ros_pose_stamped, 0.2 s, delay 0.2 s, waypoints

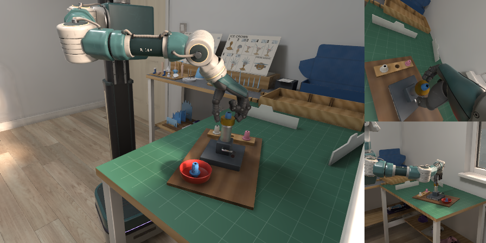R 632 102 945, -1 2 -100, 33 94 1, 49, tips 15 15 124, 24 79 125, 6 79 125, -10 41 66, -21 39 59. Camera 1063 -342 1179, -77 51 -39, 54 84 4
pose: {position: {x: 0.6316, y: 0.1023, z: 0.9450}, orientation: {x: -0.166, y: -0.986, z: -0.007, w: 0.007}}
gripper: {position: 0.0492}
thumb: {thumb_x: 0.0146, thumb_y: 0.0145, thumb_z: 0.1243}
index: {index_x: 0.0242, index_y: 0.0789, index_z: 0.1254}
middle: {middle_x: 0.0064, middle_y: 0.0786, middle_z: 0.1254}
ring: {ring_x: -0.0097, ring_y: 0.0405, ring_z: 0.0656}
little: {little_x: -0.0214, little_y: 0.0393, little_z: 0.0594}

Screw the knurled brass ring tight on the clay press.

pose: {position: {x: 0.6327, y: 0.1040, z: 0.9430}, orientation: {x: 0.117, y: -0.993, z: -0.008, w: 0.002}}
gripper: {position: 0.0279}
thumb: {thumb_x: 0.0146, thumb_y: 0.0241, thumb_z: 0.1243}
index: {index_x: 0.0232, index_y: 0.0693, index_z: 0.1254}
middle: {middle_x: 0.0064, middle_y: 0.0691, middle_z: 0.1254}
ring: {ring_x: -0.0097, ring_y: 0.0403, ring_z: 0.0658}
little: {little_x: -0.0213, little_y: 0.0392, little_z: 0.0595}
